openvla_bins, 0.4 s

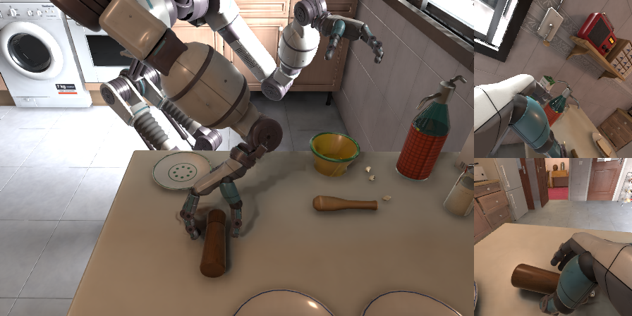R -53 167 793, 5 100 7, -100 4 5, 69, tips 22 13 153, 30 103 155, 6 102 155. L 342 -304 1007, -7 88 -46, -99 -1 11, 119, tips 21 13 152, 30 -130 154, 6 -130 154. Camera 667, 0 -79 -62

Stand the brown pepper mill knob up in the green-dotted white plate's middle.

128 135 129 128 128 128 139 128 130 128 128 128 128 128 128 128 128 128 128 128 128 128 255 128 128 128 128 128 128 128 128 128
